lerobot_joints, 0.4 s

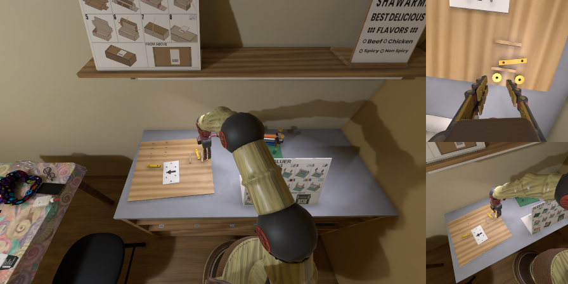R joints -34 36 26 73 0 44 -85, 594 380 85, 1 0 -100, 87 48 1, 47. Torso joints 268. Base. Camera 52 214 931, 60 13 -79, 22 -98 0
{"j1.pos": -34.0, "j2.pos": 35.7, "j3.pos": 26.2, "j4.pos": 73.0, "j5.pos": -0.2, "j6.pos": 44.0, "j7.pos": -84.8, "grip.pos": 36, "t1.pos": 267.7, "forward.pos": 0.0, "left.pos": 0.0, "turn_left.pos": 0.0}

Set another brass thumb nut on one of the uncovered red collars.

{"j1.pos": -34.2, "j2.pos": 37.5, "j3.pos": 26.7, "j4.pos": 72.0, "j5.pos": -0.2, "j6.pos": 42.8, "j7.pos": -85.1, "grip.pos": 36, "t1.pos": 267.7, "forward.pos": 0.2, "left.pos": 0.1, "turn_left.pos": 0.0}
